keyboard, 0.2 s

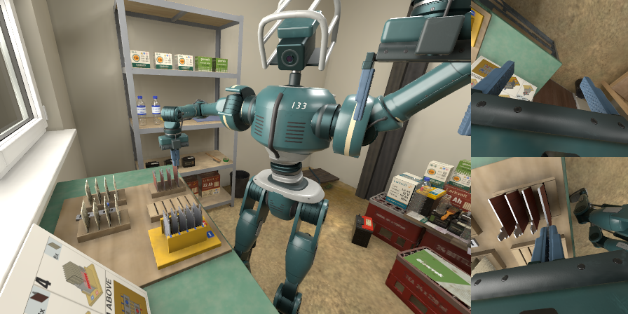R -240 361 834, 3 100 1, 86 -3 50, 2. L 245 44 295, 0 100 0, 80 0 -59, 110. Base. Camera 1350, 2 36 93, 100 -5 0

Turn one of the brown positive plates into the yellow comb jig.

R> d1 r51 s6 q3 x2
